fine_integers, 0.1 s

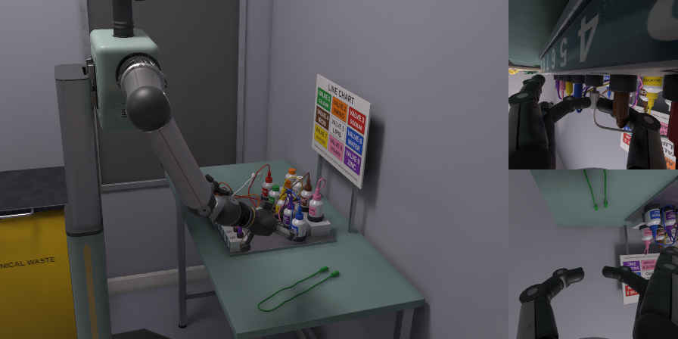R 422 -505 228, 86 20 -47, -23 97 -1, 24, tips 0 -22 129, 23 99 132, 0 20 131, -23 102 129. L 384 -50 88, 55 -76 -35, 82 57 3, 6, tips 0 14 129, 23 -78 145, 0 -10 132, -23 -78 145. Base. Camera -143 -1787 993, 31 87 -39, 95 -32 3
42250,-50497,22760,-2469,20500,1382,2390,0,-2159,12874,2303,9915,13222,0,2001,13090,-2303,10238,12930,38353,-5038,8839,9275,17463,-6106,629,0,1368,12914,2303,-7793,14522,0,-1031,13155,-2303,-7777,14537,0,0,0

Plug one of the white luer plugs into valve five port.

42233,-50485,22782,-2470,20508,1383,2380,0,-2140,12866,2303,10333,12824,0,2010,13082,-2303,10151,12964,38105,-4728,8569,9251,17488,-6109,0,0,-432,11714,2303,-7779,14532,0,1669,10955,-2303,-7675,14538,-25,0,-1
